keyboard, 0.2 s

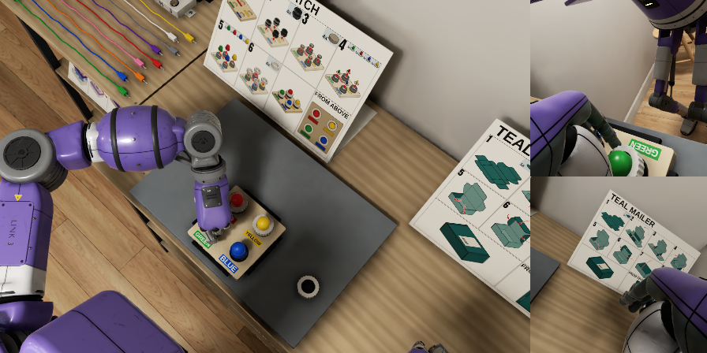R 180 719 17, 0 100 0, 77 0 63, 96, tips 15 -12 123, 21 106 124, 4 106 125, -13 107 122. L -113 919 312, -1 100 1, -16 -1 99, 29, tips 15 -16 124, 15 -76 126, 7 -45 63, -10 -43 56. Base. Camera 987, 0 91 42, 100 0 0

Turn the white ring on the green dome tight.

L> w1 q22 z3 index 0 -2 0 middle 0 1 5 ring 0 3 6
